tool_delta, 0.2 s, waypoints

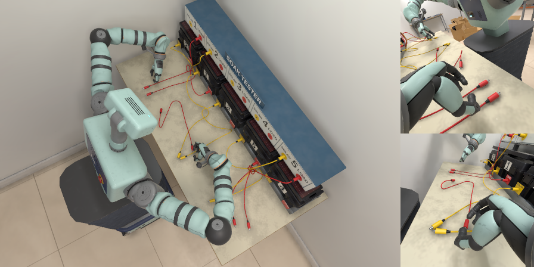R -6 1195 386, -57 82 -2, -4 0 100, 13, tips 14 22 91, 14 57 92, 5 36 62. L -230 1196 804, -45 87 -17, -36 0 93, 12, tips 14 -22 90, 14 -57 91, 5 -36 62. Base. Camera 1265, 2 93 38, 100 -2 0

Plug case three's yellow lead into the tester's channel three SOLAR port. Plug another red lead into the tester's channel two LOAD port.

R499501536500500500501t500499500i500501500m500500500 L499502511500498501501t500500500i500499500m500500500 B500500500
